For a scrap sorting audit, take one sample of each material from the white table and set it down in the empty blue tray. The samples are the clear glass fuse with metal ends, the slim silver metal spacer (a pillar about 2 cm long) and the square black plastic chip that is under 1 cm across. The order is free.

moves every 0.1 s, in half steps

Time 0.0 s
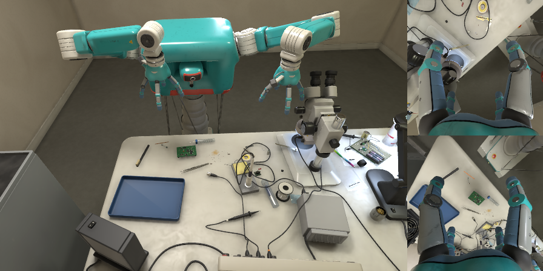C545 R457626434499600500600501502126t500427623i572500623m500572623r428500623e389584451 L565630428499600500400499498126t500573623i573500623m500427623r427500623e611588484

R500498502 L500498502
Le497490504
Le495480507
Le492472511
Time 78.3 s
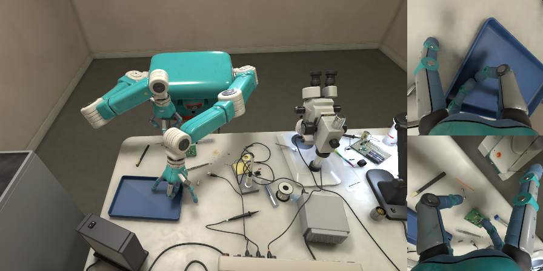C545 R457666434499600500600501502044t500466616i594500611m500524612r406500611e393644434 L467685365487593465473462411004t500509610i580500620m500492610r421500620e523641439

Rt500508495m500494499 L502508500
Rt500506498m500495499
Rt500505500m500497500
Rt500505500
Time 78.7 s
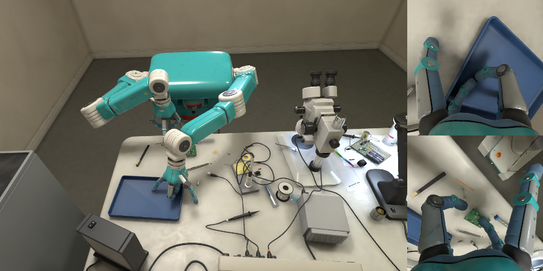C545 R457666434499600500600501502029t500475611i594500610m500517611r406500610e393644434 L467686365487592464473462411004t500510610i580500620m500492609r420500620e523641438

Rt500507500
Rm500499500
Rt500505500
R500496502t500504500
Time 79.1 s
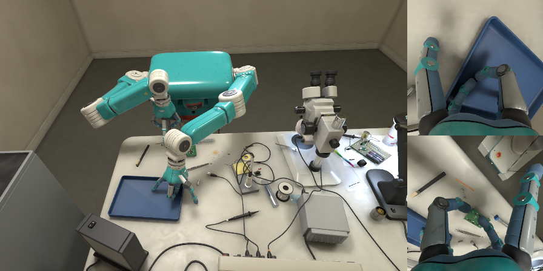C545 R457666434499600500600501502020t500482611i594500610m500516611r406500610e393644434 L467686365487593464473462411004t500510610i580500620m500492609r420500620e523641438

R500494502t500502499i501500499m500495498r499500499
Rt500502500i502500498m500499500r498500498
Rt500502499m500497498 Lt500496498m500502499
Rt500501501i503500497m500502501r497500497
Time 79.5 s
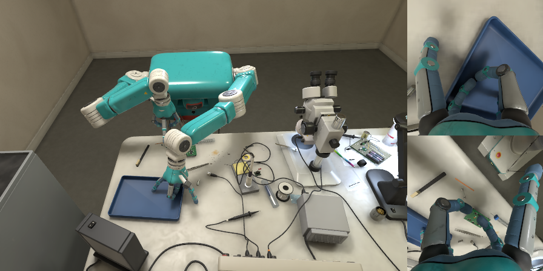C545 R457665434499600500600501502015t500484611i594500611m500513610r406500611e393644434 L467686365487593464473462411004t500510611i580500620m500492609r420500620e523641438

Lt500497498
Lt500499499m500501500
Rr498500498 L500500502t500501500m500499500
L500498502t500503500m500498500
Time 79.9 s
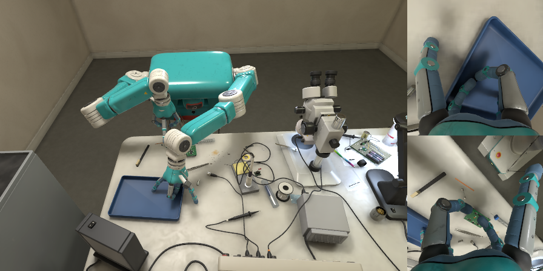C545 R457665434499600500600501502016t500485612i594500610m500515611r406500611e393644434 L467686365487593464473462411004t500510611i580500620m500492609r420500620e523641438

L500494500t500504500m500496500
L502484502t500505500m500494501
Rr498500498 L501472504500502500500t500505500i507500496m500493501r495500497
L505460507500506498500i511500493r489500493
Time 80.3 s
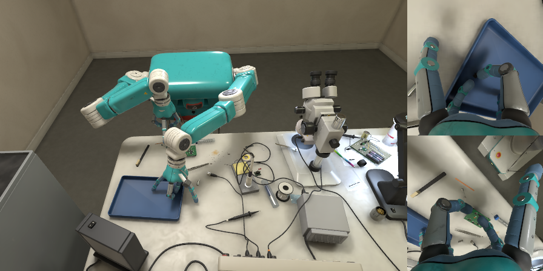C545 R457665434499600500600501502017t500485612i594500610m500515611r407500611e393644434 L468683366487593465473462411014t500515611i580500619m500487610r420500620e523640439

L510456512501512494500i513500492m500496501r489500493
Rr498500498 L513464510501522490500i510500493r490500493
L511476510502530488500i507500494r492500494
L511486510502532486500r494500495
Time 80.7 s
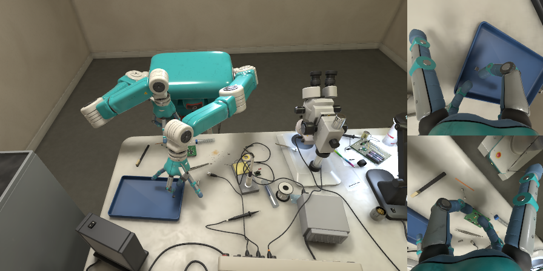C545 R457665434499600500600501502017t500485612i594500610m500515611r408500612e393644434 L470676367487594468457465417019t500517611i593500611m500484610r408500612e523636439

Rr498500498 L513490508502534486500
Rr496500496 L513492508502534488500i502500498
L513494510502534488500
L515496510502534488500
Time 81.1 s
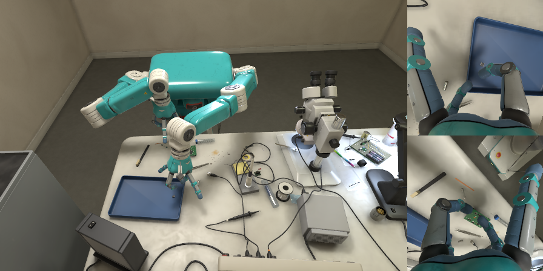C545 R457665434499600500600501502017t500485612i594500610m500515611r408500612e393644434 L473675369489595472434472430020t500517611i596500609m500484611r404500609e525635439

L513496510504534488500
L513498508504534488500
L513498508502534488500
L515498510501534490500
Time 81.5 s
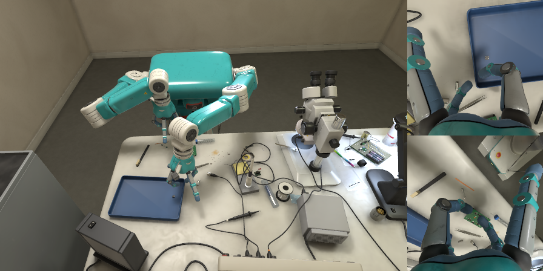C545 R457665434499600500600501502017t500485612i594500610m500515611r408500612e393644434 L476675371491597476416480450020t500517611i596500608m500484611r404500609e526635439

L515496510503534490500
L515496508503534490500
L513498510503534490500
R498504498500494500500e494502501 L513498510505534491500
